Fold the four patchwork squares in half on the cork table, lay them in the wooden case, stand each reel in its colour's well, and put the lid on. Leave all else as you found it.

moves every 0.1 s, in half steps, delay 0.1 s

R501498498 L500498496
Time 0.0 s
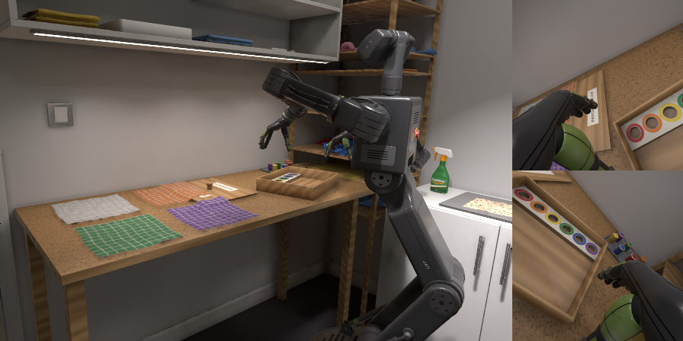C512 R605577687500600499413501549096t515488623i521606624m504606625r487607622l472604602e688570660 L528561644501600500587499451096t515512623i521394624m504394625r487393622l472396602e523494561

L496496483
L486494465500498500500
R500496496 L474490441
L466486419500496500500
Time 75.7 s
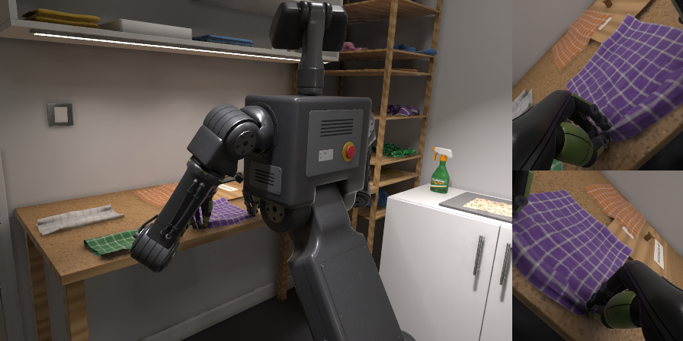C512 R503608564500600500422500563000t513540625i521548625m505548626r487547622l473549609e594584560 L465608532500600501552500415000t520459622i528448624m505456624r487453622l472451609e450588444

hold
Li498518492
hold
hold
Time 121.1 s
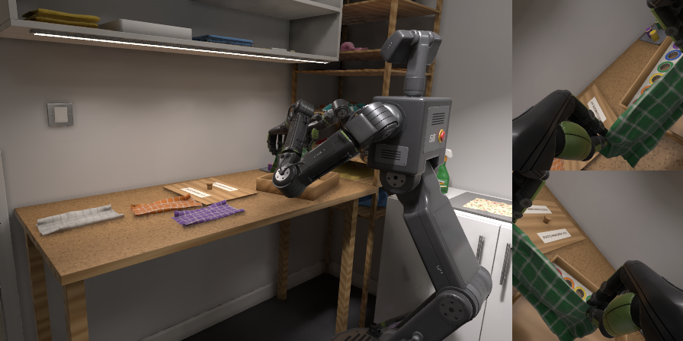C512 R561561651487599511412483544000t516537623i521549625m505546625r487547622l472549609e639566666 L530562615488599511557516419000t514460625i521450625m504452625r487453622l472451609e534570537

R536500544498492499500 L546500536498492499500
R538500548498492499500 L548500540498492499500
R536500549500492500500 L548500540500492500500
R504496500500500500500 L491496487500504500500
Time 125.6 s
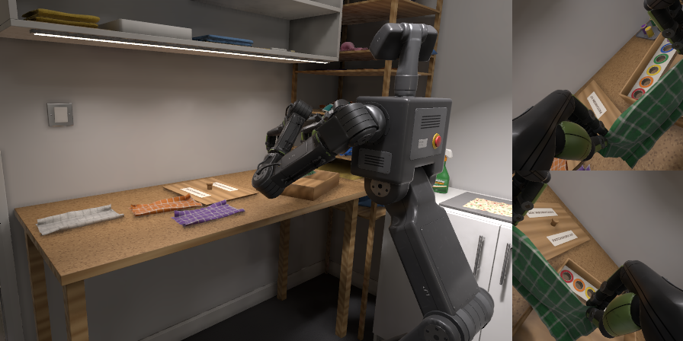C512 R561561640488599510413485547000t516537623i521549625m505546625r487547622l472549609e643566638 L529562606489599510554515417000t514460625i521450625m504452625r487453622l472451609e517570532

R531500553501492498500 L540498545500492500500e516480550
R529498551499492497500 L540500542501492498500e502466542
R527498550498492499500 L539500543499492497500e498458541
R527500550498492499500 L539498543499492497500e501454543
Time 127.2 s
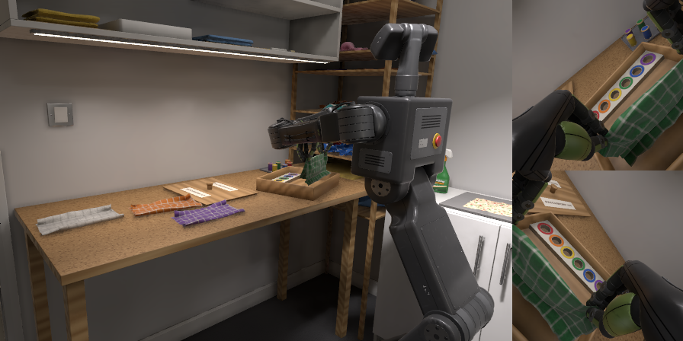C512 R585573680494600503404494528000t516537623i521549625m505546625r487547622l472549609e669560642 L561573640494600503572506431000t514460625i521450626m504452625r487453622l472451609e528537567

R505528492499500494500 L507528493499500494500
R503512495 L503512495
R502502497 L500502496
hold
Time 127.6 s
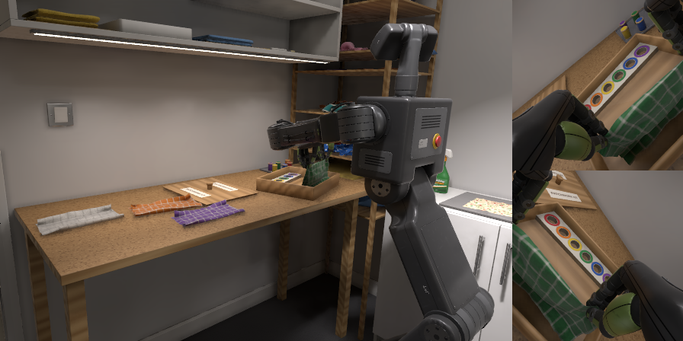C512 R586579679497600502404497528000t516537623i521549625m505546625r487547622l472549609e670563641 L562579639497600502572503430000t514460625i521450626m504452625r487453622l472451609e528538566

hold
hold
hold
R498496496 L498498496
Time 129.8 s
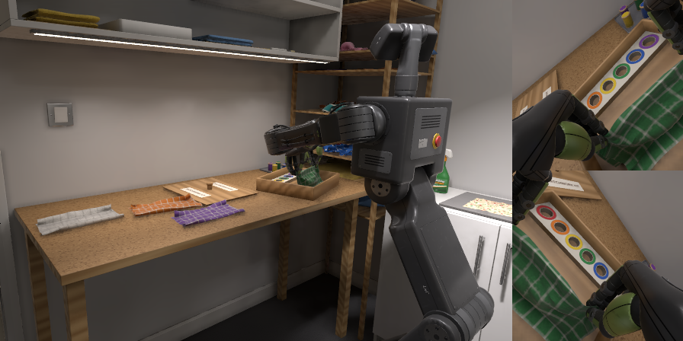C512 R575588685504600497404505528000t516537623i521549625m505546625r487547622l472549609e656562642 L551589645504600497571495430000t514460625i521450626m504452625r487453622l472451609e525542563

R481518507498500496500 L480518509499500494500
R481518507 L480518506498500496500
R481520507500500496500 L481518507498500496500
R480518506499500494500 L481518507498500496500
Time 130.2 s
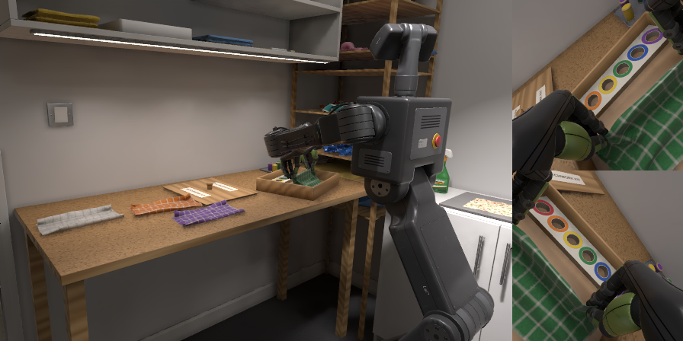C512 R571593688507600495404508528000t516537623i521549625m505546625r487547622l472549609e651562642 L547593647508600495571491430000t514460625i521450626m504452625r487453622l472451609e525544562

R479518508498500496500 L481518507498500496500
R480518509498500496500 L480520509498500496500
R481518507498500496500 L479520508499498494500
R481518507498500496500 L481518507
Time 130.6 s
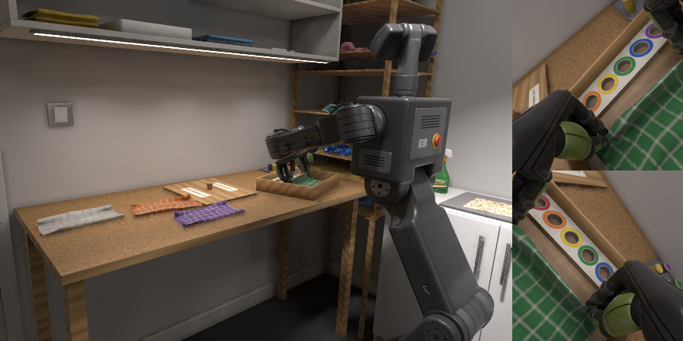C512 R566597690511599493405512528000t516537623i521549625m505546625r487547622l472549609e643560642 L543598649511599493571487431000t514459625i521450626m504452625r487453622l472451609e527545563

R481520507499500494500 L481518507499500497500
R481518507 L481518507498500496500
R483512504499500497500 L485514505498500496500
R490506501499500497500 L489508502
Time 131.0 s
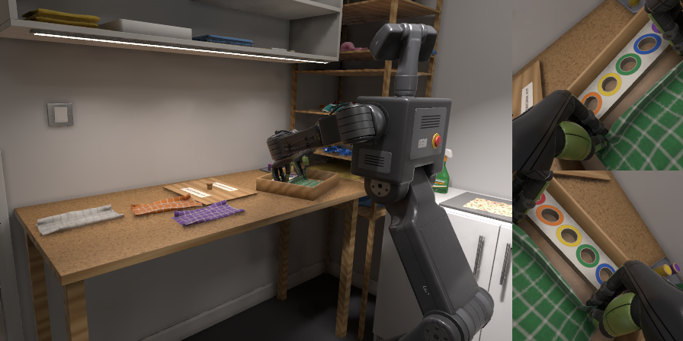C512 R562602692514599492405516528000t516537623i521549625m505546625r487547622l472549609e636558642 L539603652514599491571484431000t514459625i521450626m504452625r487453622l472451609e528547563

R497502498
hold
hold
hold
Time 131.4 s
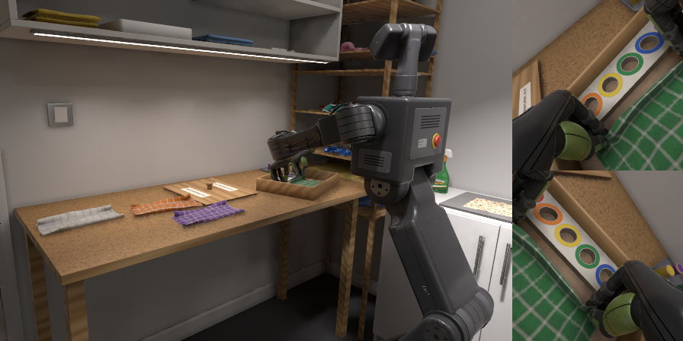C512 R561603693515599491405516527000t516537623i521549625m505546625r487547622l472549609e633557642 L538604652514599491571483431000t514459625i521450626m504452625r487453622l472451609e529547564

Rt503531485i497480490 Lt506465481m501509494
R502494497501500503500t502523490i498488494m499497497r500504500l500504500 L500494496502500501500t504474488i498514494m501504497r500496500l499496500
R502492497t500506498i499503499m499510500r500510500l499510500 L502492497t502494496i500499498m501492499r500489501l499492500e499492502
R503492495501500503500t499494501i500513501m499513501r500514501l500516500 L502492497501500503500t502509500i501488500m501484502r500486501l499486500
R503492495t500490502i501515501m500517501r500509500 L502492497502500504500t503512500i503486501m501488500r501491499
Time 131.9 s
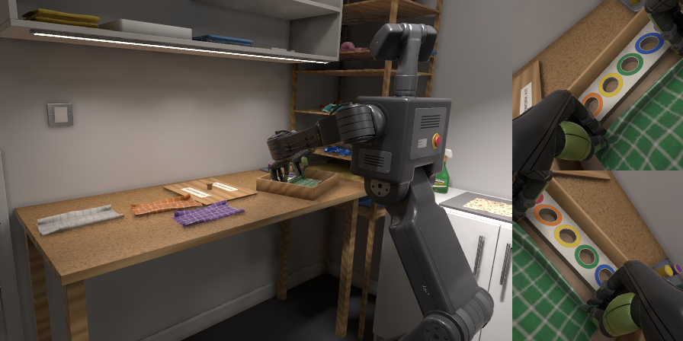C512 R561602693513599492405515527000t515539623i520551626m504548624r487551622l472552609e634557642 L538603652514599492571484431000t512459624i518449626m503449625r487449622l472448609e528546564

R502494497502500501500t500487502i501513499m500512500r500508500l501507500 Lt503514501i502487500m501490500r500492499l500492500
Rt500494501i500505499m500506500l501503500 L500496496t500507500i500495500m501497499l501495500
Ri500500499 Lt500501500
Rt500501500i500498500 Li499501500
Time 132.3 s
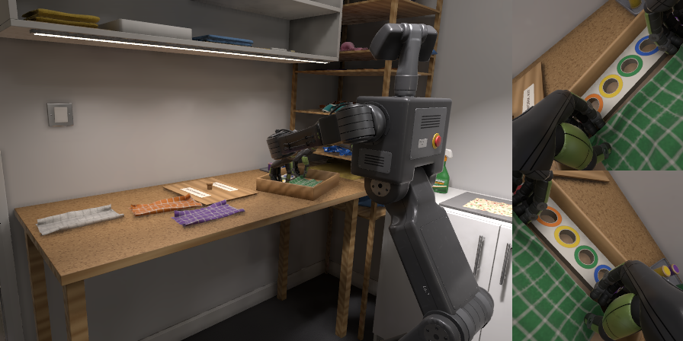C512 R562602693512599492405514528021t515529624i521566625m504563625r487563622l472565609e635557642 L538602652512599493571486431021t516472624i522435625m504436625r487437621l472436609e528546563

Li500501500
R500496496t500495500i500505501m500508501r500507500l500507500 L499494497t500506500i500495500m500493500r500494500l500494500
R500484496502500504500t500494500m500510501 L499484497503500502500t500506500m499492500
R502470497503500507500i500505500m500510500 L500470496504500505500i500495500
R503456495505500508500m500504500 L502456494505500508500m500498500r500498500l500498500
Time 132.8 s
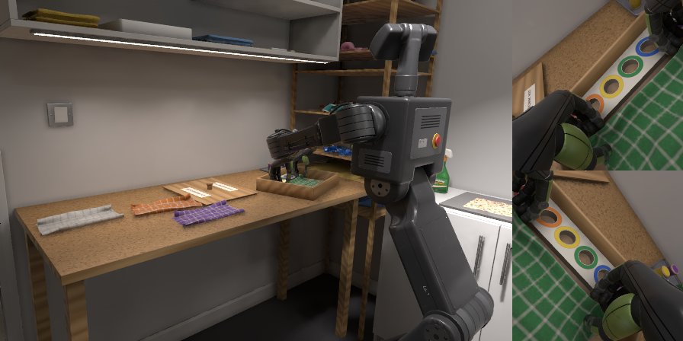C512 R562601692511599493405513528027t515526625i521568626m504568625r487569622l473571610e636558642 L538601652512599493571487431028t515474624i521432625m504431625r487432621l472430609e527545563

R505446492506500509500m500499500 L504448490506500509500m500501500
R509444486506500509500m500497500 L507446485505500508500
R511446483505500508500 L509446482505500508500
R511446479503500507500 L513446480505500508500e487472499
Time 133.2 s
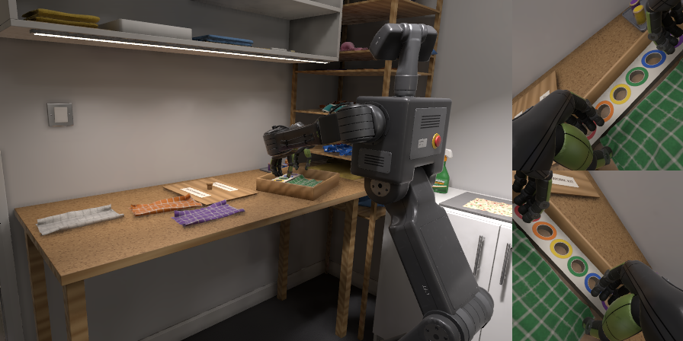C512 R562590691505600497404506528032t515524624i521570625m504571625r487571622l473572609e642558643 L538591651505600497572494430031t515476624i521430625m504430625r487430621l472428609e524542562

R513448480503500507500 L513450480503500507500e488474497
R511460483 L509460482
R507474488501500503500 L507472485501500503500
R503484492 L503486492
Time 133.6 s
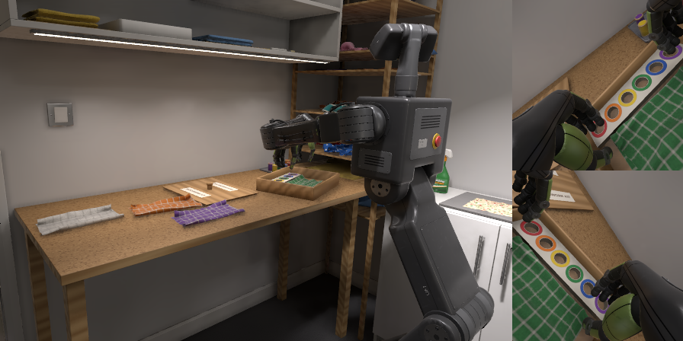C512 R565580688501600500404501528031t515524625i521570625m504570625r487571622l473572609e647558644 L541581647501600500572499430031t515476624i521430625m504430625r487430621l472428609e522537561

hold
hold
hold
hold
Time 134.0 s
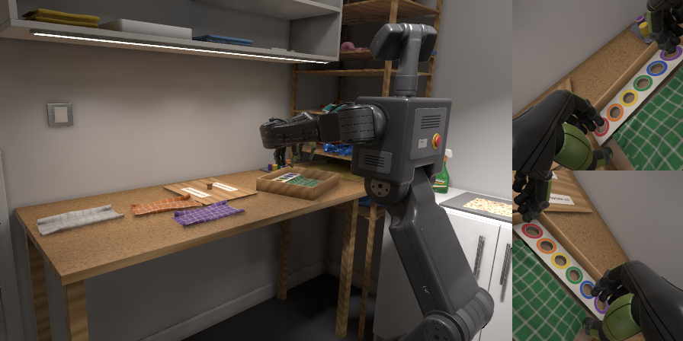C512 R565579687500600499404500528031t515524625i521570625m504570625r487571622l473572609e647558644 L541579647500600500572500430031t515476624i521430625m504430625r487430621l472428609e521536561

hold
B500502500
B500508500
B500517500
B500526500
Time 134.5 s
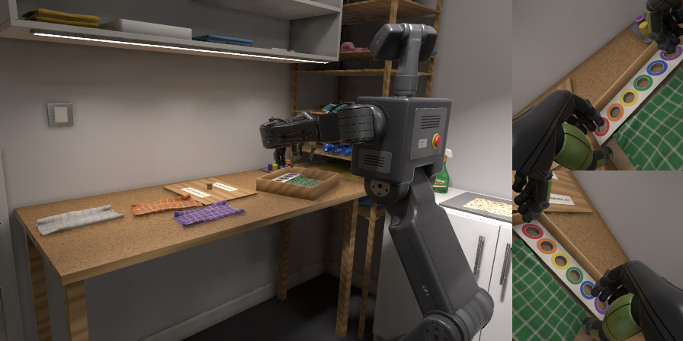C512 R565579687499600499404500528031t515524625i521570625m504570625r487571622l473572609e646558643 L541579646500600500572500430031t515476624i521430625m504430625r487430621l472428609e520536560

B499535500
R495496492 B499543500
B499549500
B500554500
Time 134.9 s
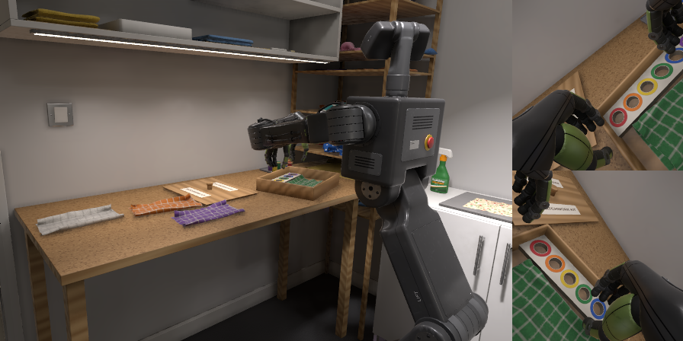C512 R553579676500600499404500528031t515524625i521570625m504570625r487571622l473572609e635558633 L529579636500600500572500430031t515476624i521430625m504430625r487430621l472428609e509536550

B500558500
L501498498 B499562500
B499565500
B499567500
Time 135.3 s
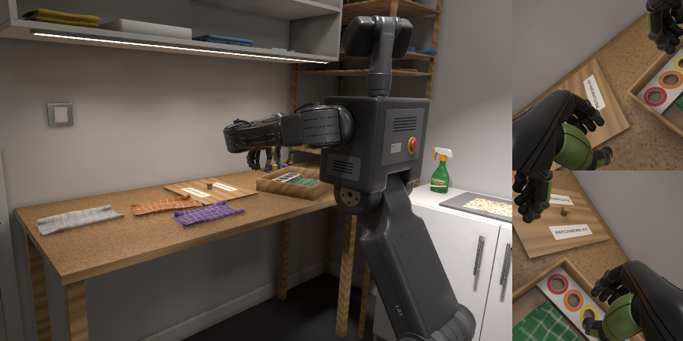C512 R534579660500600499404500528031t515524625i521570625m504570625r487571622l473572609e616558616 L510579619500600500572500430031t515476624i521430625m504430625r487430621l472428609e490536533

B499568500
B499566500
B500564500
B500561500
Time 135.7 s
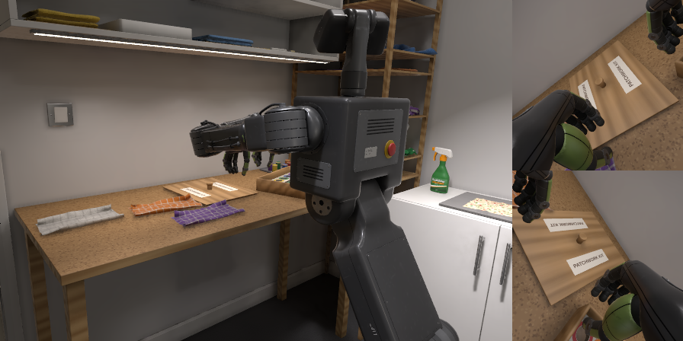C512 R511579639500600500404500528031t515524625i521570625m504570625r487571622l473572609e594558597 L488579599500600500572500430031t515476624i521430625m504430625r487430621l472428609e468536514

B499556500
B499550500
B499543500
B500536500
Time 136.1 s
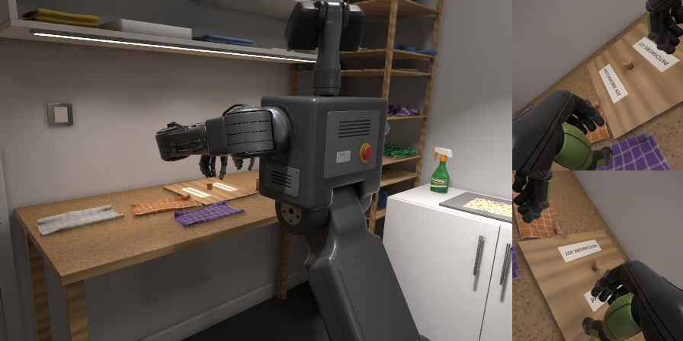C512 R492579623500600500404500528031t515524625i521570625m504570625r487571622l473572609e575558580 L468579582500600500572500430031t515476624i521430625m504430625r487430621l472428609e449536497

B500529500
B500521500
B500512500
hold
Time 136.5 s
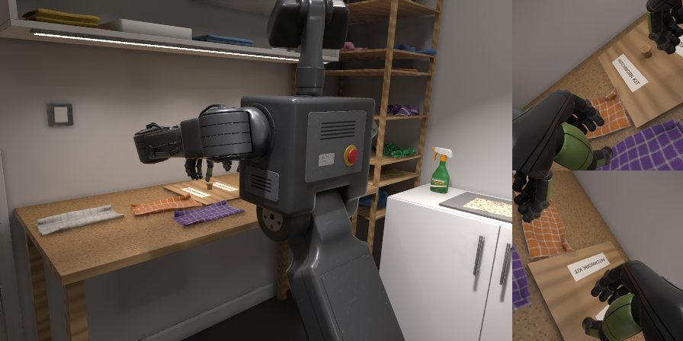C512 R482579614500600500404500528031t515524625i521570625m504570625r487571622l473572609e565558571 L458579574500600500572500430031t515476624i521430625m504430625r487430621l472428609e439536489

hold
hold
hold
hold
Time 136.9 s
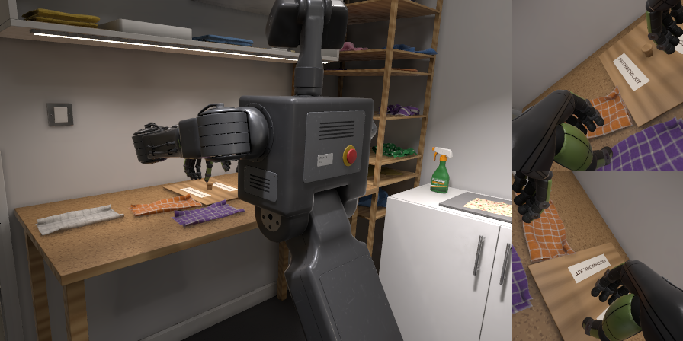C512 R482579614500600499404500528031t515524625i521570625m504570625r487571622l473572609e564558571 L458579574500600500572500430031t515476624i521430625m504430625r487430621l472428609e438536488

hold
R502502478500504500500 L497504482500504500500
R508508458500508500500 L498510466500508500500
R512516439500512500500 L494516449500512500500
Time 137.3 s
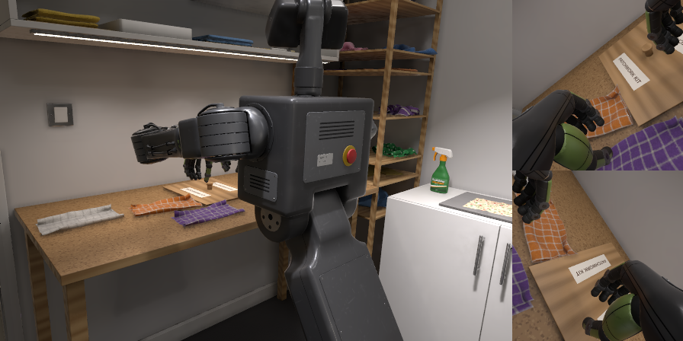C512 R482579612500600499404500529031t515524625i521570625m504570625r487571622l473572609e565559570 L458580572500600500571500429031t515476624i521430625m504430625r487430621l472428609e437537487

R513520423500516500500 L494520439500516500500
R512522418500518500500 L491524435500518500500
R514520419500518500500 L490524434500516500500
R514522419501516498500 L491524435500516500500
